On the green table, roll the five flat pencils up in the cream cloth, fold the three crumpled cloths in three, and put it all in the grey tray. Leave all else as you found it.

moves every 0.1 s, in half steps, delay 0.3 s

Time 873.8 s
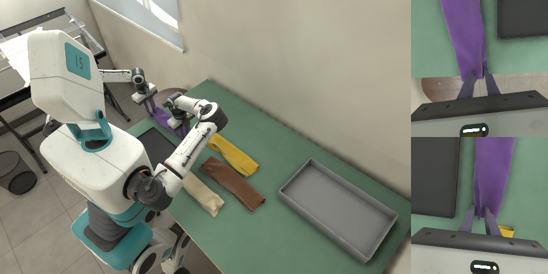C550 R459757465504600503572495570028e497662406 L408758513503600503432504426028e336673489

R504502503 L505502505
R502502504500500502496 L504504503500500500496
R502502504 L502504504
R502502504500500500497 L502504504500500500496
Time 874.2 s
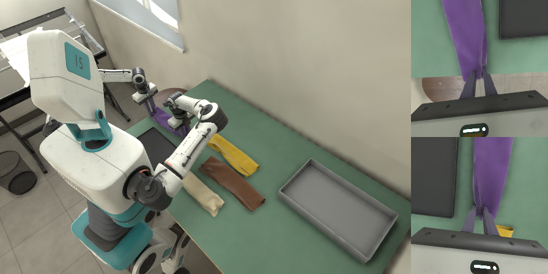C550 R459757466504600503571495570020e496662406 L408757514503600503432504427020e337673489

R505504505 L505504505
R504502503500500500496 L505504505500500500496
R507502505 L507504507
R505504507500500500497 L507504507500500498497
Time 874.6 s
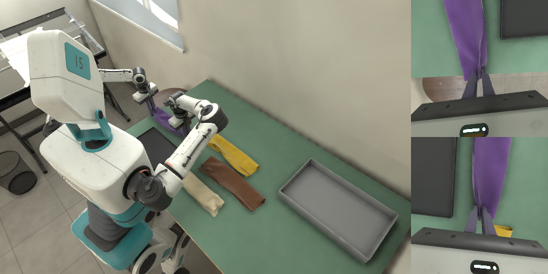C550 R460757466503600503572496570012e497663406 L409757514503600503432504426013e338673489

R505502505 L505504505
L502504504500500500497
hold
hold
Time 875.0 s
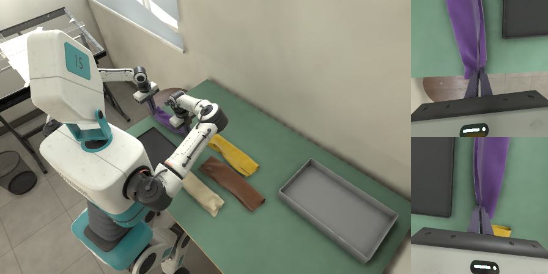C550 R461757467503600503572496570004e497663406 L410757515503600503432504426006e339673489

hold
hold
L502504502500500500504
hold
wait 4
